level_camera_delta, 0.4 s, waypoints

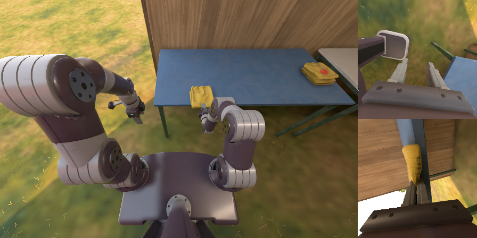R 185 737 542, -1 23 97, 0 97 -23, 8. L -209 553 329, 0 100 0, -3 0 100, 50. Base. Head 0 60. Camera 753, 0 87 50, 100 0 0

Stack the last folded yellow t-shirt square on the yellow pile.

R500405509446500500498 L500500500 B500500500
